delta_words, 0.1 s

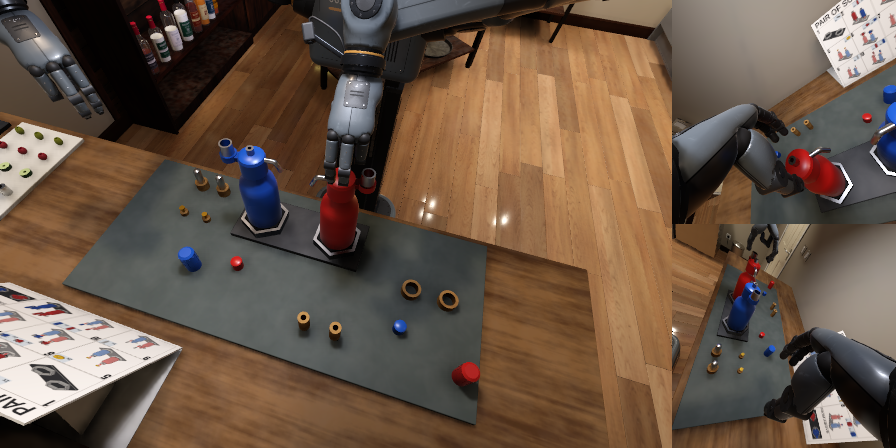R -446 397 528, 0 100 0, 68 0 -73, 68, tips 17 4 123, 27 89 125, 6 89 124, -13 40 67. L 25 414 408, 0 100 0, 14 0 99, 66, tips 17 -5 124, 27 -88 125, 6 -88 125, -13 -41 66. Base. Camera 704, 3 83 55, 100 -4 0

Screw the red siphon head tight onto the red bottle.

R right 1 close 1t500500500i500500500m500500500r500500501 L right 1 near 1 tipaway 0t500500500i500500500m500500500r500500500 B500500500
